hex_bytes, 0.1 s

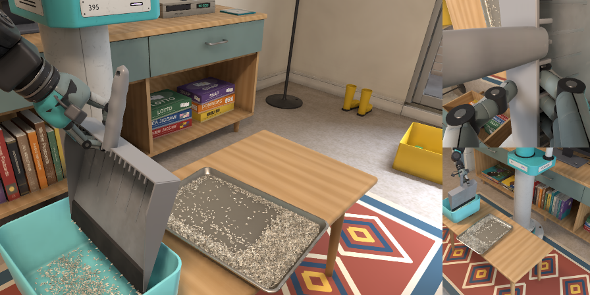R -177 277 535, 51 77 39, -56 64 -52, 0, tips 0 -6 120, 19 7 124, 0 6 123, -19 5 123. Camera 578, 2 48 88, 100 -4 0

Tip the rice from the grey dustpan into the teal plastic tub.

800800800800800800FFB800800800800800800800800800800800800
